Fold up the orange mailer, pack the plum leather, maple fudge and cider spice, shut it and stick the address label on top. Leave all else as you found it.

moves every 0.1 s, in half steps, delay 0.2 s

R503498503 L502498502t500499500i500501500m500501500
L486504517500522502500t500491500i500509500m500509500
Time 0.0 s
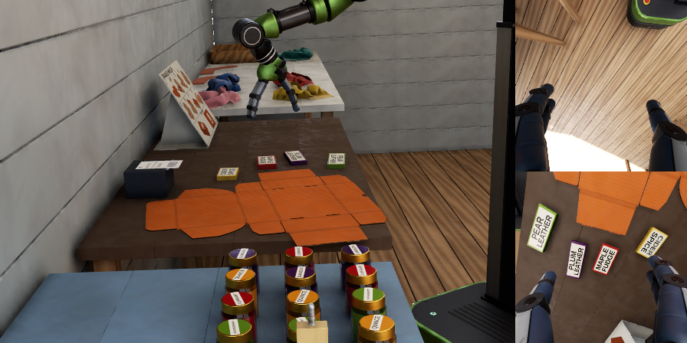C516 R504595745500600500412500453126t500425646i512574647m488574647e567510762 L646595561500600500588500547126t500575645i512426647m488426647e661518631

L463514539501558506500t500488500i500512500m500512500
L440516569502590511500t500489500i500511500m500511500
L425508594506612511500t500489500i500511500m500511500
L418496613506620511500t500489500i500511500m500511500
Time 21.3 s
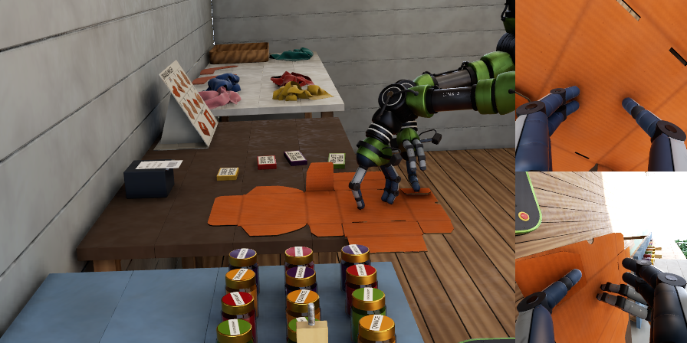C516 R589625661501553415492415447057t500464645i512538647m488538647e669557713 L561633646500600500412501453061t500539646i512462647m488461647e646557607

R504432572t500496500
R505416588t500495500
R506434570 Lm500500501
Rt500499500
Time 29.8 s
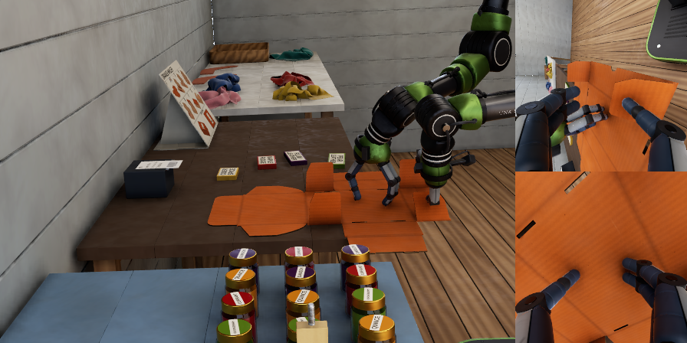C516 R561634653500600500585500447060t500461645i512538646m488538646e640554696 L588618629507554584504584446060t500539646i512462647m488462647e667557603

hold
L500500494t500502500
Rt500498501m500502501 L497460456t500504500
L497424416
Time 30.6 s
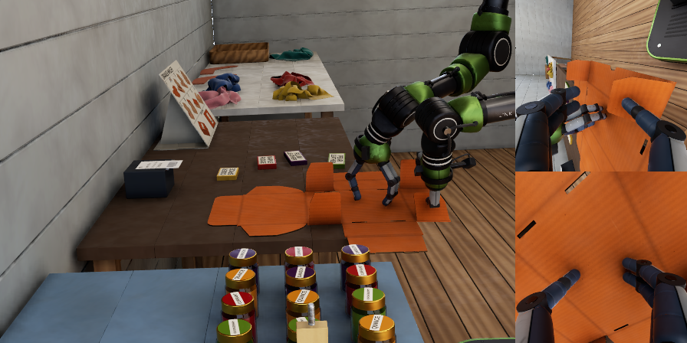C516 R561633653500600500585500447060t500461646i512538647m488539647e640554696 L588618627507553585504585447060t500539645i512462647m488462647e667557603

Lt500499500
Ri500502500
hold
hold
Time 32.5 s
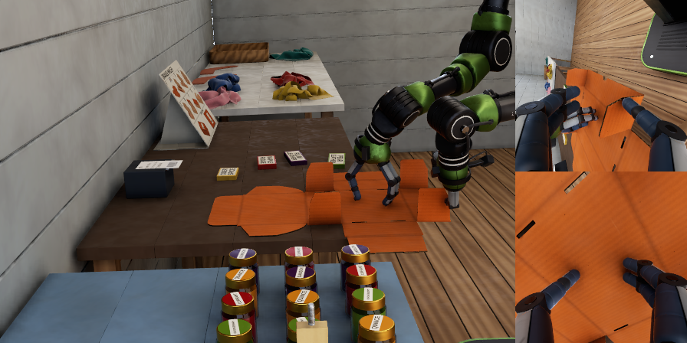C516 R561634653500600499585500447061t500461645i512539646m488539646e639554696 L595617618510552584510584447060t500539645i512462647m488462647e668556606

L465574546
Ri500500501 L444524533
L451474519
L467438510
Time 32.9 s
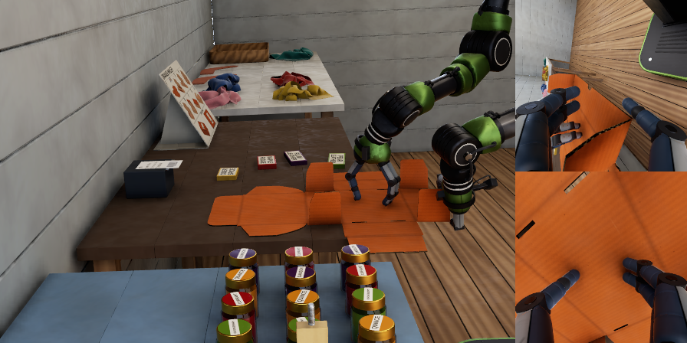C516 R561634653500600499585499447061t500461645i512539646m488538647e639554696 L599632625512552585511584447060t500539645i512462647m488462647e669556605

Rm500499500 L470416504
L460410504t500498500
L440414503t500496500
Rt500498502i500499501 L432430504t500495500
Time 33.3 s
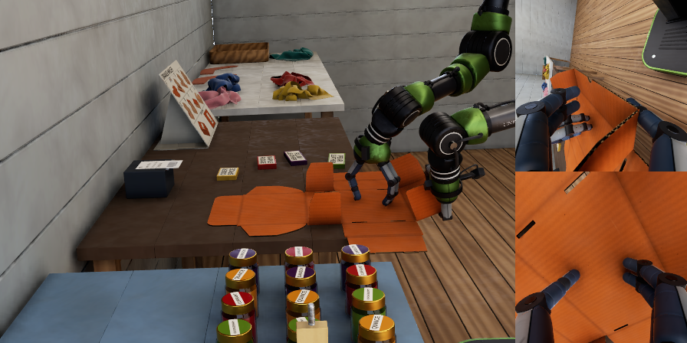C516 R561634653500600499585499447061t500461645i512539647m488538647e639554696 L593625627511552584511584447063t500543646i512462647m488462647e666557603

L434450504t500494500
R504524504 L448468503t500493500
hold
L496500502t500494499
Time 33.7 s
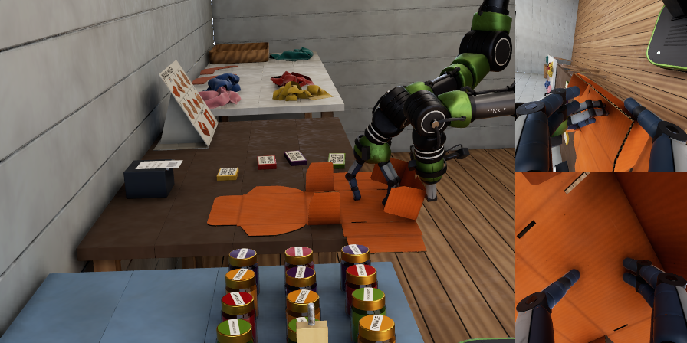C516 R561634653500600500584500446061t500461646i512538647m488538646e639554696 L585614627511552585511584447062t500542646i512462647m488462647e661557602

L530516498
Rt500499501 L565536486
Rt500499500 L598552466
L598556436500498500500t500500501
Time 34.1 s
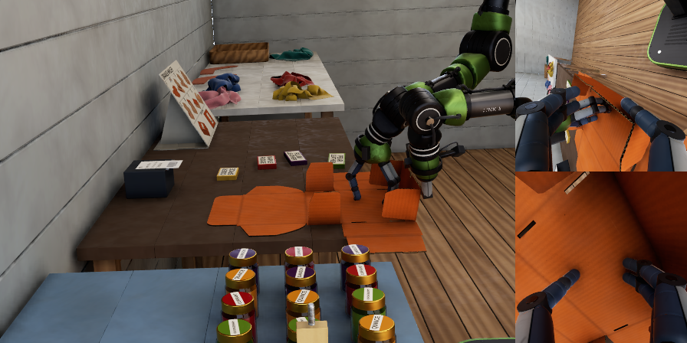C516 R561634652500600500584500446061t500461646i512538647m488538646e639554696 L584614627511552584511584447057t500536645i512462647m488462647e659557602

Rm500499501 L576546401498492502500t500501500
Ri500499501 L545536377498488504500t500503500
L520534365496484504500t500503500
L500542362496480506500
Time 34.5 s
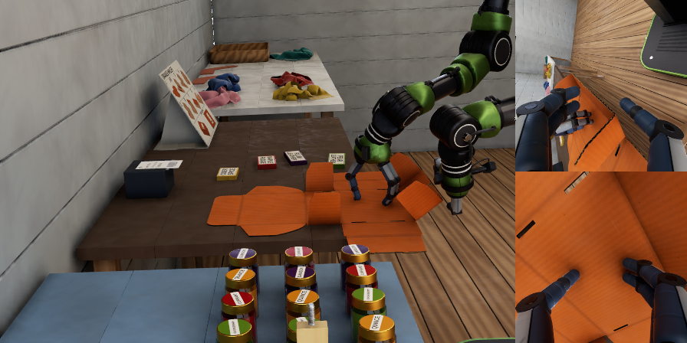C516 R561634652500600500584500446061t500460646i512538647m488538647e639554696 L598622617509552585512584447057t500536645i512462647m488462647e669556606

L484552365499476510500
L470566372499474512500t500501500
L459576380499474514500
L450588393499474516500
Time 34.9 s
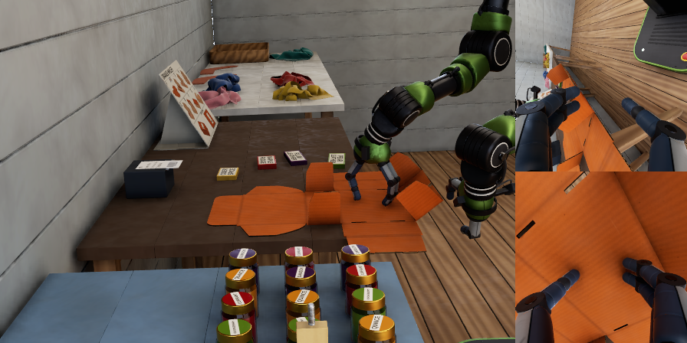C516 R561634653500600499584500446061t500460646i512538647m488538647e639554696 L599628597498553585514584448059t500538645i512462647m488462647e664557608

L438598407499472516500
L434606426499474512500
Rt500500501 L429610444500474508500
L422598465500478504500
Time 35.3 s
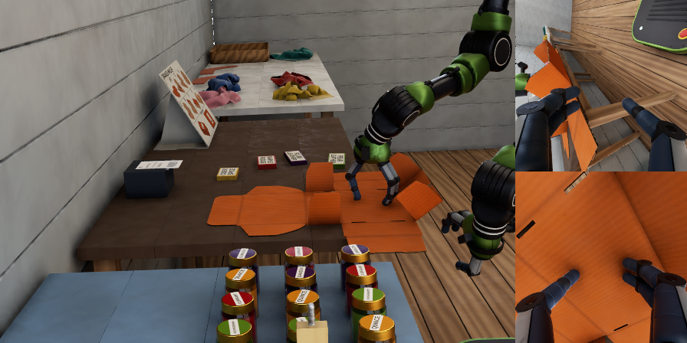C516 R561634652500600499584500446061t500460646i512538647m488538647e639554696 L591641580482551584514586451060t500539645i512462647m488462647e653558599

L401570484
L396524502502496502500
Ri500498500 L417464513508510502500
L449412525514522503500
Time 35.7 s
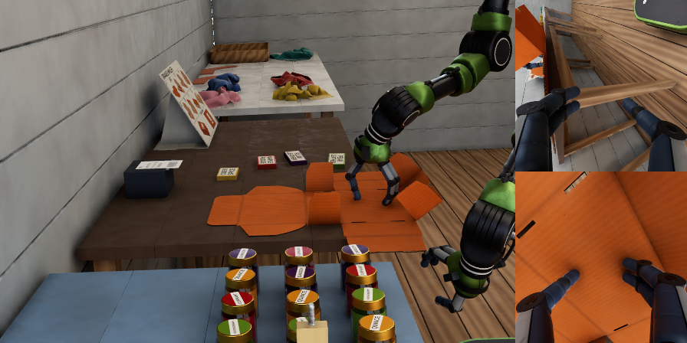C516 R561634652500600500584500446061t500460646i512538647m488538647e639554696 L578655574471549582516587454060t500539645i512462647m488462647e637554583

L474370542518532503500
Rt500501500 L481350559518538505500
L477346580518542507500i500499500
Rt500501500m500499500 L466358600517540511500
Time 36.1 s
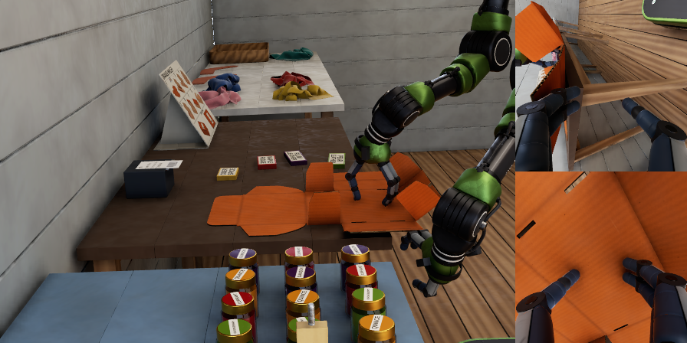C516 R561634652500600500584500446061t500461646i512538647m488538647e639554696 L570643578480543588510590458059t500539645i512463647m488462647e631552581

Rm500500501 L459386625519538513500
Rm500499500 L460418647519530511500i500498500
Rm500500501 L469454658514520507500
L473480628i500497500
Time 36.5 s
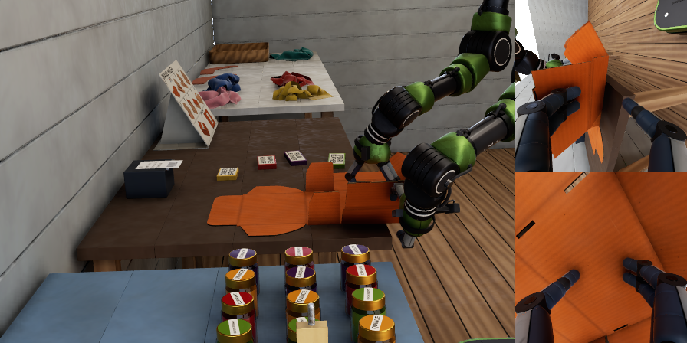C516 R561634653500600499584499446061t500461645i512539646m488538646e639554696 L565622593496536593497593464059t500539645i512463647m488462647e635555589

L468498542m500499500
Ri500497501m500499500 L451506455500500502500
Rt500501501 L426510394494496506500
L407514375488494509500
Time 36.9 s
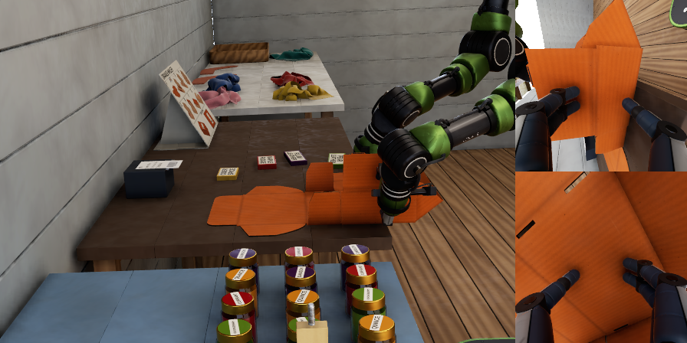C516 R561634653500600499584499446061t500461645i512539646m488538646e639554696 L560619609502531595492595469060t500539645i512461646m488462647e635555593

L391518380485492511500
Rm500499501 L380510405481492511500i500500501
L371484449476492507500i500501500
Rt500501501 L364458498472492504500
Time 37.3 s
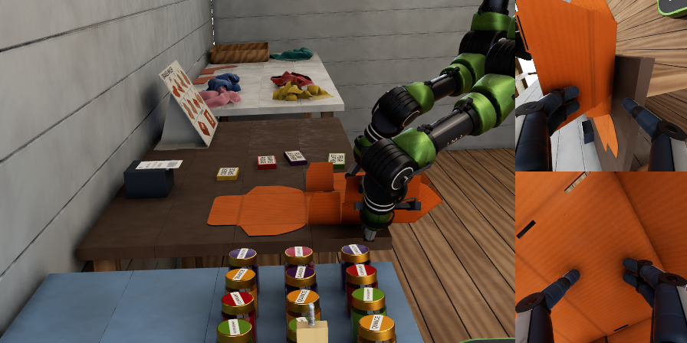C516 R561634653500600500584500446061t500461645i512539646m488538646e639554696 L546621591498535594489593465061t500539645i512461647m488462647e620549583

L364446544470492500500
Ri500496501 L374454580470492500500
L396476612474494504500
Rt500501501 L422500635480494507500
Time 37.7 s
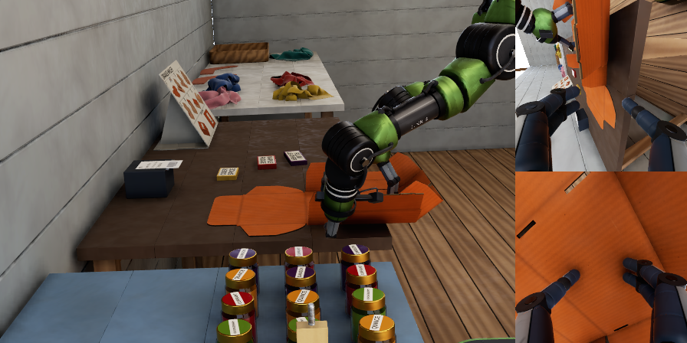C516 R560634653500600500584500446061t500461645i512539647m488538647e639554696 L526616589494547588489587452060t500539645i512462647m488462647e605541579

L453522649489494511500
L483538653495494512500
L515546653503496512500
Rm500498500 L534544634505498510500
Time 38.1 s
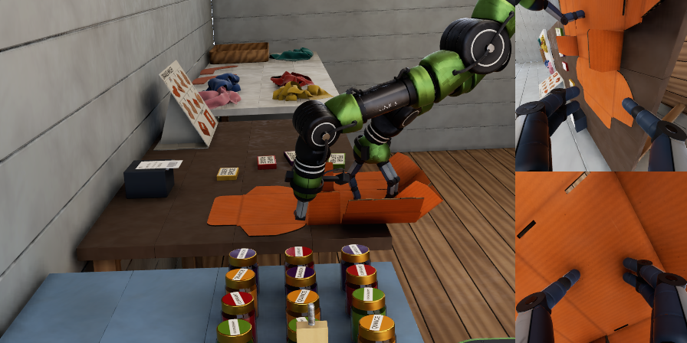C516 R560634653500600500584500446061t500461645i512539647m488539647e639554696 L513616608490556582488581443060t500539645i512462647m488462647e600539588

L531530592506500506500
Ri500495500 L521516549504500504500
hold
hold
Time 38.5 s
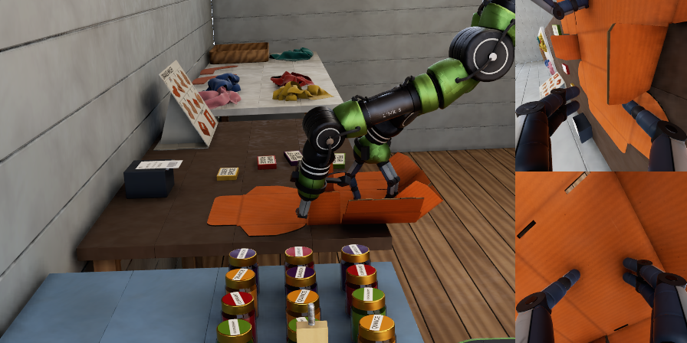C516 R560634653500600500584500446061t500461646i512539647m488539647e639554696 L516622626486554583485581444060t500539645i512462647m488462647e606544597

L500500502
Ri500495501
L500500502
Ri500494501m500498501 L506502502
L510498501
L516486499
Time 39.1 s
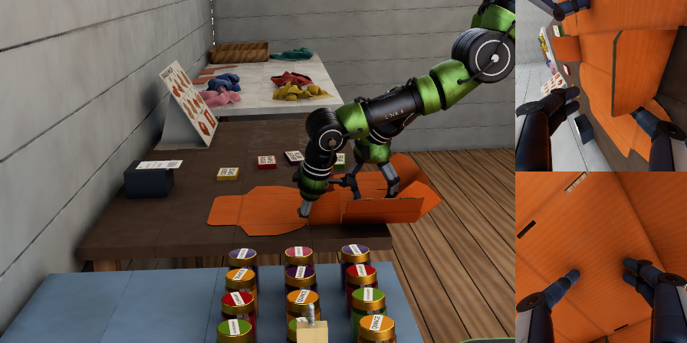C516 R561634653500600500584500446061t500461646i512539647m488538647e639554696 L517622629486553583484582445060t500539645i512462647m488462647e607545598

Ri500494500 L520472499500502500500
Rm500498500 L528458500502502502500
L538446502
L552442501
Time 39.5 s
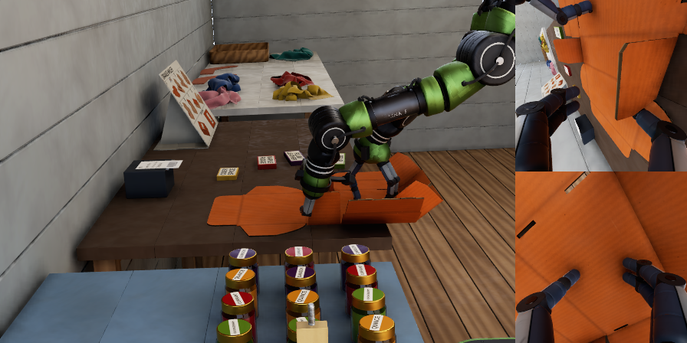C516 R561634653500600500584499446061t500461646i512539647m488538647e639554696 L519621629486553583484582445060t500539645i512462647m488462647e610547598

L566440502504500500500
Rm500497500 L582448501504500500500
Rt500500501 L592460503506500500500t500499500
L600474500506500500500
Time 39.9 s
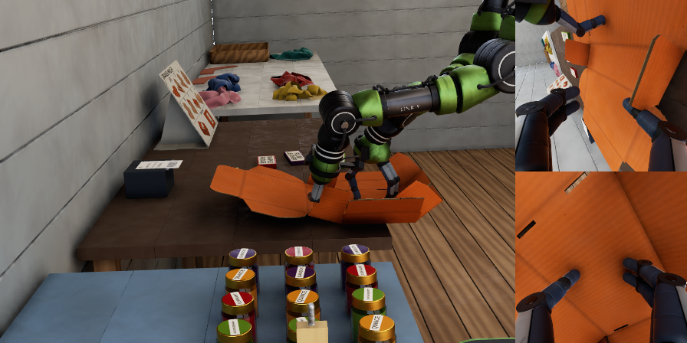C516 R560634653500600500584500447061t500461646i512539647m488538647e639554696 L524614629486553584482582445061t500540645i512462647m488462647e620551599

L600490500506500500500
Ri500493500 L596506498
L586518499504500500500
L570528498504502500500t500502501
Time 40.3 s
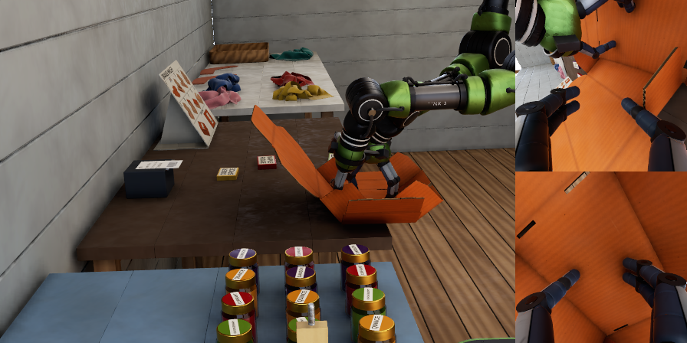C516 R561634652500600500585500447061t500461646i512538647m488538647e639554696 L539607629485551585481583447059t500538645i512462647m488462647e635556599

Rt500501500 L550530499
L530524498504500500500
Ri500494500 Lt500504500
hold
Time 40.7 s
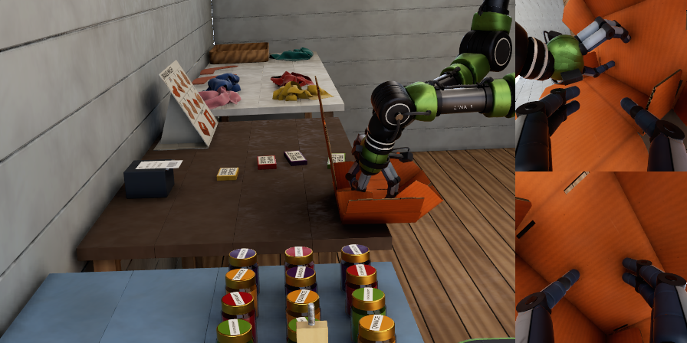C516 R561634652500600500585500447061t500460646i512538646m488538646e639554696 L550609629485550586480583448058t500537646i512462647m488462647e647557600

Rt500502500 Lt500505500
Rm500499500 Lt500506500
Rt500503501
R504512506t500507500i500491500m500493500 Lt500507500
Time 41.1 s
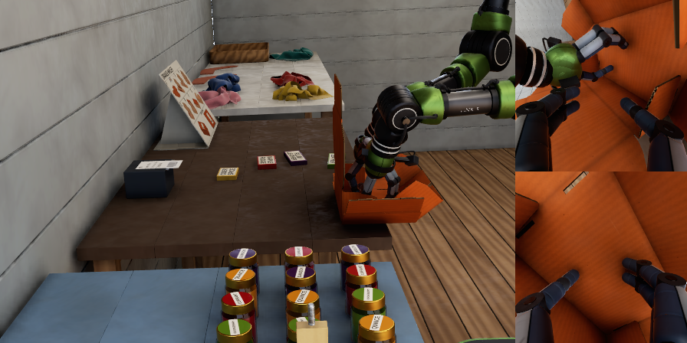C516 R561634652500600499584499447061t500460645i512538646m488537646e639554696 L552610629485549586480584449057t500536646i512462647m488462647e649557600

R504486504t500512500i500488500m500488500 Lt500507500
R508458498494506492500t500512500
R513430481481524481500t500512500i500494500m500495500 Lt500508500
R520410467468542470500t500505500i500495500m500495500 Lt500509500
R526408460460554462500t500501500i500499500m500499500 Lt500510500
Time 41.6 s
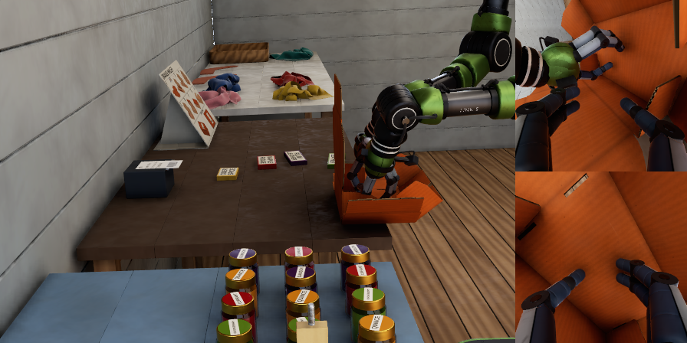C516 R561631652502600498584497446041t500470645i512528646m488528646e640555696 L552610629485549586481584449057t500536645i512462647m488462647e649558601

R526414466457558456500t500510497i500491498m500491498
R523422477455560455500t500502500i500499500m500499500 Lt500510500
R520432493453562453500t500509498i500493499m500493499
R519442509453562453500t500497502i500502501m500502501
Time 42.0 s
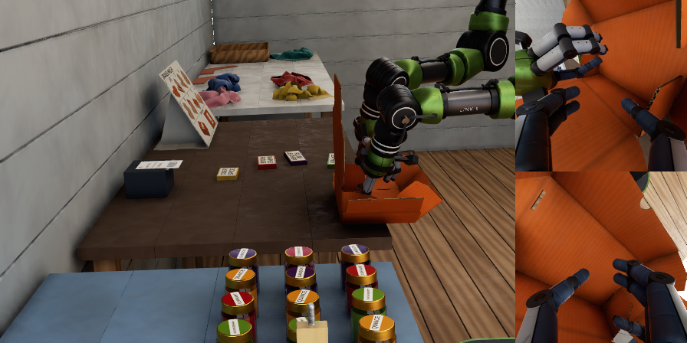C516 R565618647517596477564471429029t500477644i512523646m488523646e638554697 L552610629485549586481584449059t500538645i512462647m488462647e649557601

R521450523453562453500t500497501 Lt500510500
R524456535453562453500
R527460543453562455500
R529464550453562455500 Lt500510501
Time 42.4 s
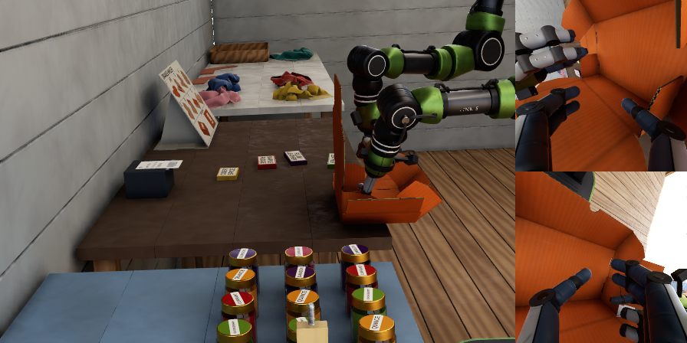C516 R568609647526581448528442424029t500477645i512523646m488523646e636554700 L552610629485549586481583448059t500538645i512462647m488462647e649557601

R531468556453562455500
R532472560453562455500
R532478564453562455500 Lt500510500
R530484564453562455500
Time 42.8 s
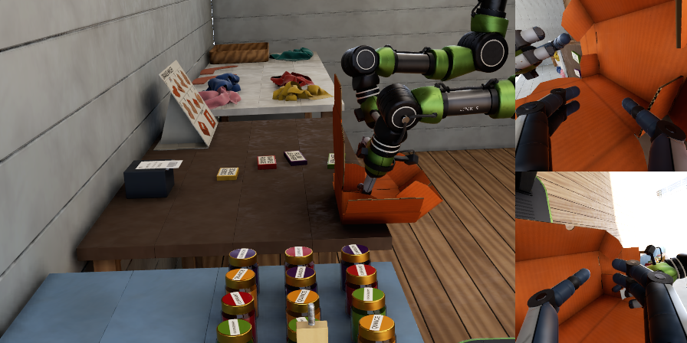C516 R572603654522559422488423438031t500475645i512524646m488524646e641556707 L552610629485550585481583448060t500539646i512462647m488462647e649557601

R528494564453562455500
R526508563453560455500
R526524563453562455500
R526538565453562455500
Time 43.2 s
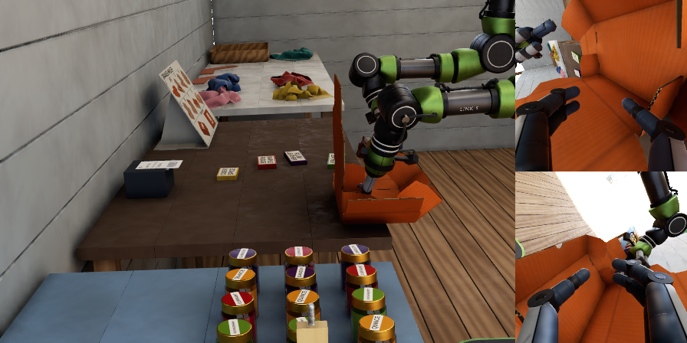C516 R576600663505535406452419467032t500475645i512524646m488524646e650557711 L552610629485550585481583448060t500539646i512462647m488462647e649557601

R521546559460556460500
R512544539472538474500
R503536520
R498526506
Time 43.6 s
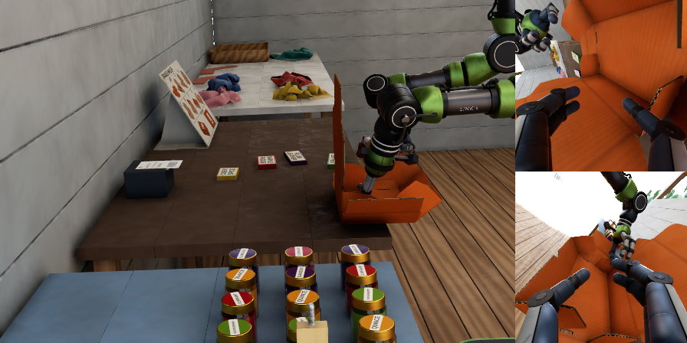C516 R579605673480515403430429504032t500475645i512524646m488524646e658558712 L552610629485550585481583448060t500540646i512462647m488462647e649557601

R492516500498504496500
R486510499499502490500 Lt500509499
R474508500497504484500t500498501
R462508500497504478500t500497501
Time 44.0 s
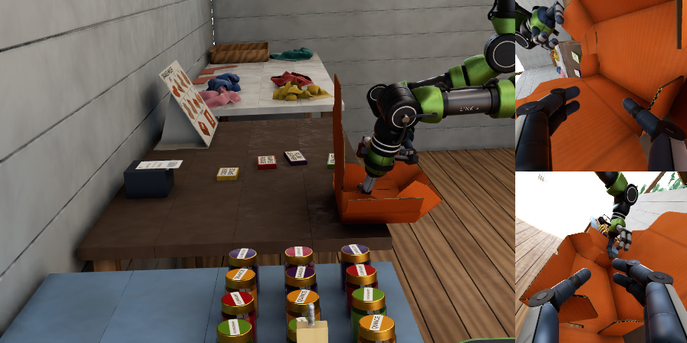C516 R579608675475511404427433511030t500477645i512524646m488524646e658558712 L552610629485550585481583448061t500540646i512462647m488462647e649557601

R452510501494504472500t500496501 Lt500508500
R444514501494506468500t500495501
R440520500492506464500t500494501
R436528500492508460500 Lt500508500
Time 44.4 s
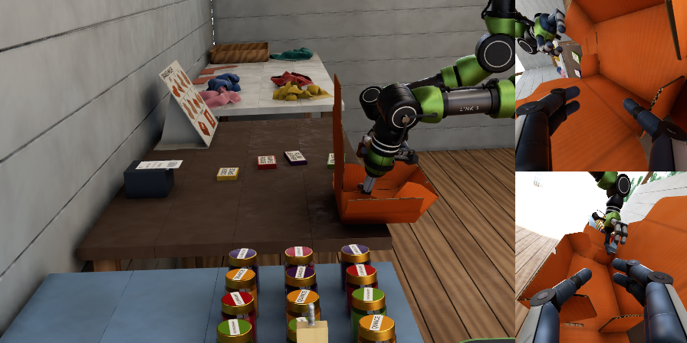C516 R574609675474513404419443514029t500478645i512524646m488524646e652557713 L552610629485549586480583448061t500540645i512462647m488462647e649557601

R436534500490508459500t500493501
R438540500490508459500 Lt500507501
R446542499490508463500t500493501
R456540499492506466500t500493501
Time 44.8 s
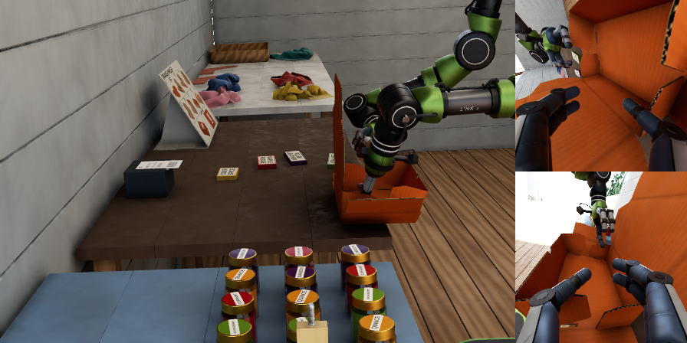C516 R564612675473514405410462520030t500477645i512524646m488524646e638555716 L552610629485550585480583448061t500540645i512462647m488462647e649557601

R470532500494506474500t500494501
R482520499
Lt500509500
hold
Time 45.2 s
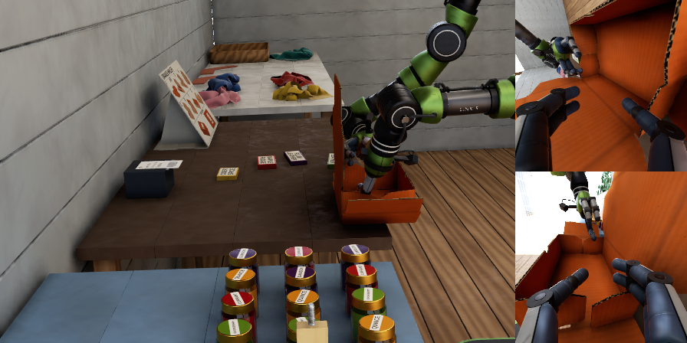C516 R557617675473515405405480524034t500473646i512524646m488524646e621549719 L552610629485550585481583448059t500538646i512462647m488462647e649557601

Rt500499500
Rt500500499
Rt500501499
L500500502
Rt500501500 L500476502
Rt500502500m500501500 L499458486502502498500
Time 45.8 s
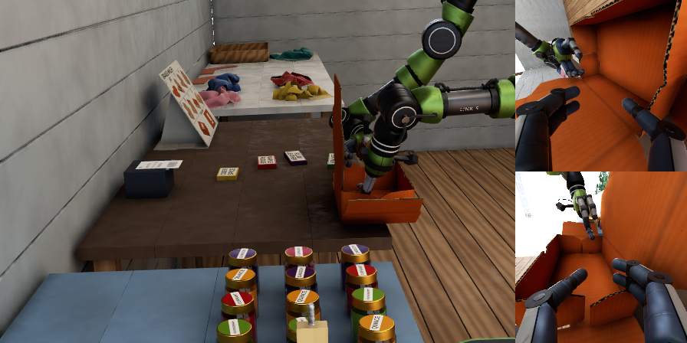C516 R556617675472516405405482525035t500472645i512524646m488523646e617548720 L552610629485549586480583448060t500539646i512462647m488462647e649557601

L497450446498502494500
L494454404493504488500t500496500
Rt500502500 L499464374489504487500t500493500
L504474360487506485500t500493500
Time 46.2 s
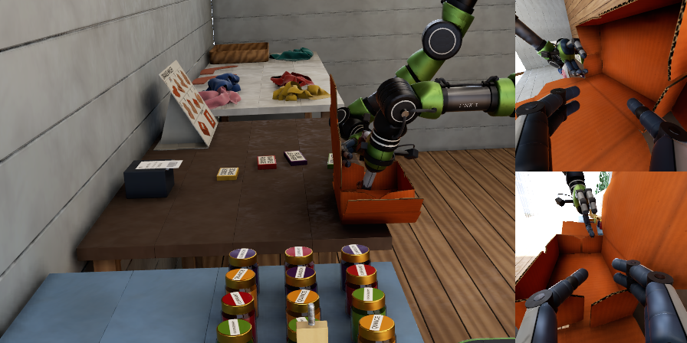C516 R556617675472516405405482525034t500473645i512524646m488525647e618548720 L552606627486549586481584449068t500547646i512462647m488462647e648557600

L510482355487506483500
Rt500502500m500498500 L515492353487506483500
L524500354487506483500
Rt500502501m500497500 L526514362489506485500
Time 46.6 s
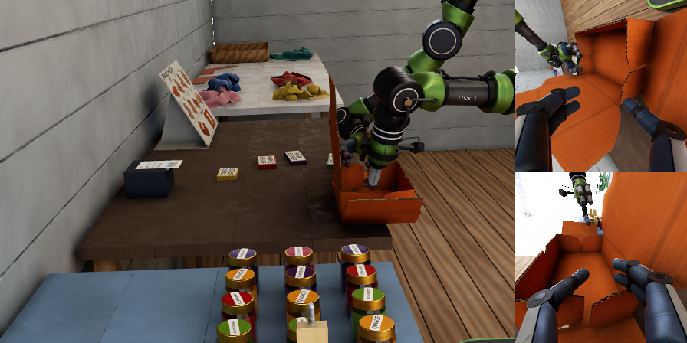C516 R556617675472516405405481525033t500474645i512524646m488526647e618548720 L552601607491555583486582444061t500540646i512462647m488462647e642557597

L521534385499506488500
L517556407512504491500
Rm500496500 L512568425520502495500
L510584437522502499500
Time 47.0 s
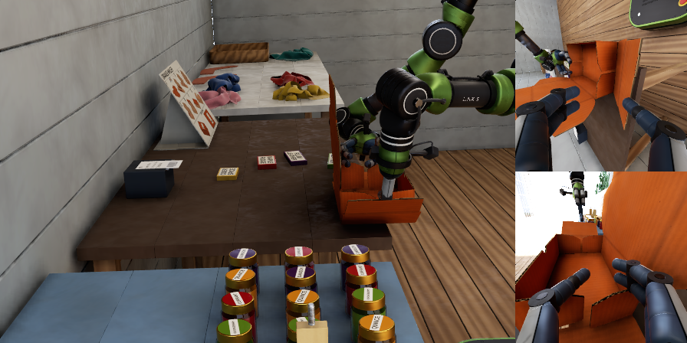C516 R556617675472516405405481525032t500476646i512524646m488525647e618548720 L556602586498559580491580441060t500540646i512462647m488462647e635555591

Rt500500499 L505608454518502499500
L506604492518502499500
Rt500499499 L506554566522502499500
Rt500499500 L511494624524500499500
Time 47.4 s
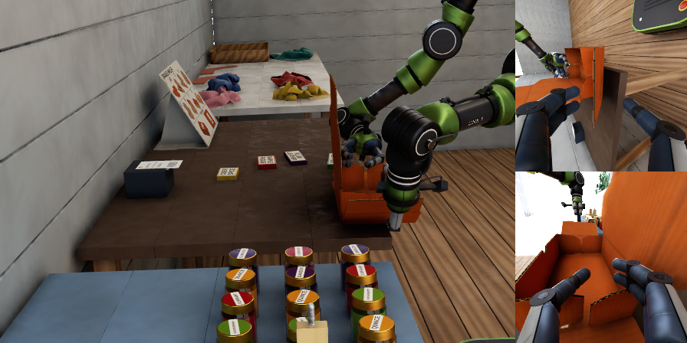C516 R556617675472516405405481525031t500476646i512524646m488524647e618548720 L558614576501550587492586450060t500540646i512462647m488462647e629552584

Rt500499500 L513456652520500499500
L513448650
Rt500499500 L512458642
Rm500497499 L512474630
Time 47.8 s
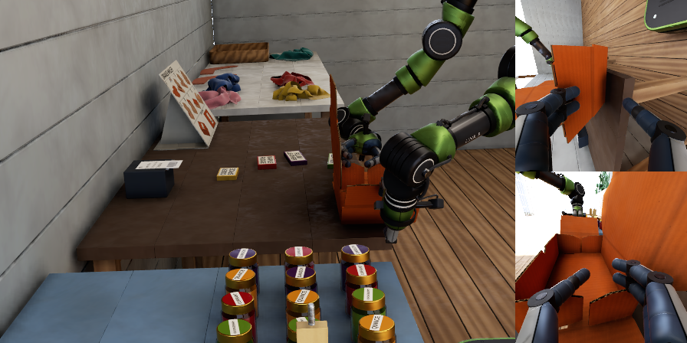C516 R555617675472516405405481525031t500475645i512524646m488524647e618548720 L558619588502540592492592461060t500540646i512462647m488462647e629553586

L511490612
Rm500498499 L509500592492500500500
L508508572468498502500
L505514558444496503500
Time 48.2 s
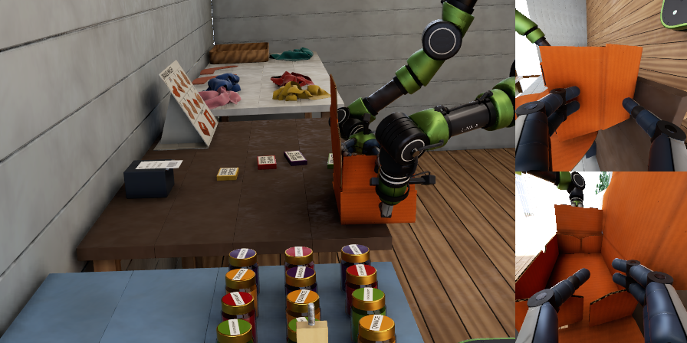C516 R556617675472516405405481525031t500475645i512524646m488523647e618548720 L559614609502538593492592463060t500540646i512462647m488462647e638556595

Rt500498501 L505520544430494506500
L504526534432494506500
Rm500499500 L503532522446496505500i500498501
L501532514462498504500
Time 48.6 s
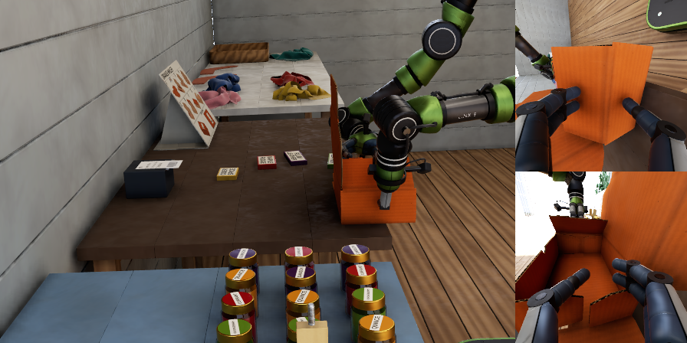C516 R556617675472516405405481525031t500475645i512524646m488523646e618548720 L560616618501556583492582444060t500540646i512463646m488462647e645557599

L500524506
hold
Rm500499500 L502508502
Rt500499500 Li500502500
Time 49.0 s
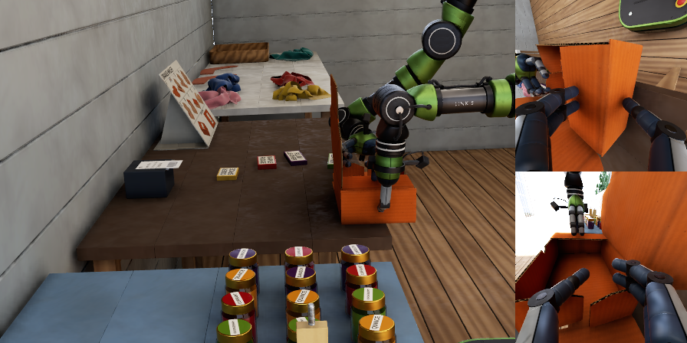C516 R556617675472516405405481525032t500475646i512524646m488523646e618548720 L560621621498574567492567426061t500540646i512460647m488462647e648557601

hold
hold
L508512506476496505500t500495500i500500501
L513522509455494511500i500499500
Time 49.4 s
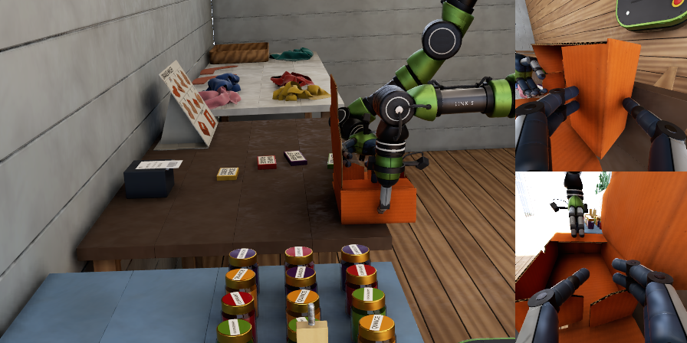C516 R556617675472516405405481525032t500475646i512524646m488524646e618548720 L560621621498575566492565425061t500540646i512461647m488462647e648557601

Rm500499500 L513528513441492515500t500495500i500499500
L509530512437492518500t500499500i500501500m500501500
Rm500499500 L505532510439492518500t500495499i500507500m500506500
Rm500499500 L502530508439492518500
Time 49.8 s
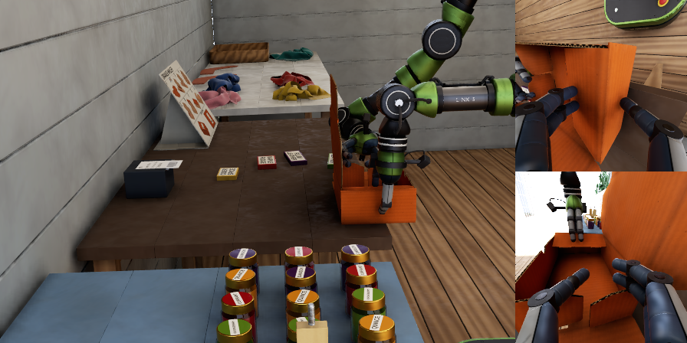C516 R556617675472516405405481525032t500475646i512524646m488524647e618548720 L561624621494585553492552415059t500535646i512459647m488461646e652558601

L500530506443492515500t500495499
L500526504445492513500t500495499i500505499m500505499
Rt500499499 L498522500450492509500t500495499i500505499
Rm500499500 L498516498456492507500t500495500m500504500
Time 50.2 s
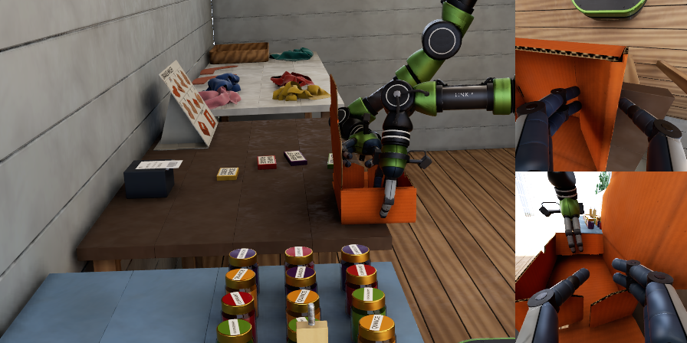C516 R556617675472516405405481525032t500475646i512524646m488524647e618548720 L562629622485596523493522403051t500532645i512463647m488465647e653558602

L498510496468494504500t500495500i500505500m500504500
L500506494t500494499i500505500m500505500
Rt500499501 L500502492t500493499i500506500m500506500
L501502490t500493498i500507499m500507499
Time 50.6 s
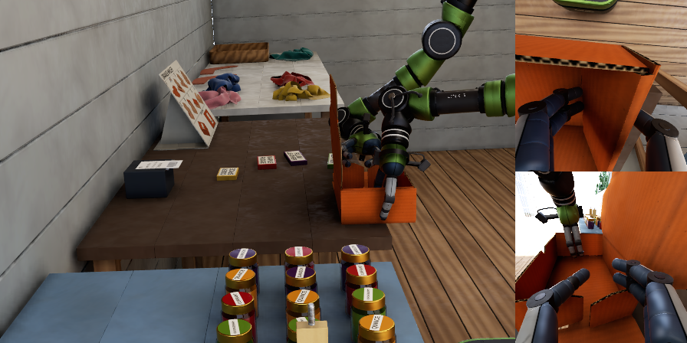C516 R556617675472516405405481525032t500475645i512524646m488524647e618548720 L561631622481598499496498400042t500527645i512467646m488469646e649557604

L499500490t500493499i500508499m500508499
L501500490t500492498i500508499m500508498
L499498490502500500500t500492498i500507499m500508498
L501498490506502500500t500492498i500507499m500509498
